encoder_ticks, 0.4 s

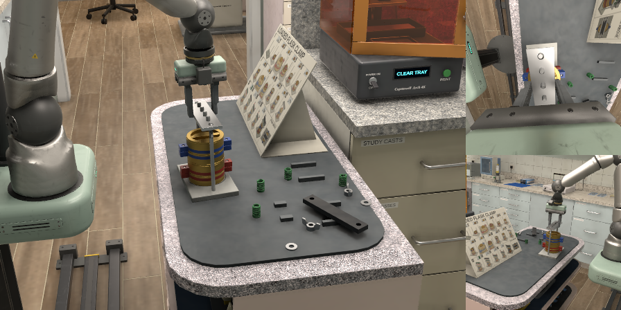R joints 51 9 65 124 -11 53 -77, 408 61 193, 0 0 -100, 99 13 0, 46. Torso joints 482. Base. Camera 283 -1300 741, 13 89 -44, 99 -15 -3
2632,2153,2791,3457,1926,2647,1170,46,482,0,0,2048

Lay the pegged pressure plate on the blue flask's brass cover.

2617,2190,2791,3473,1877,2620,1218,37,482,0,0,2048
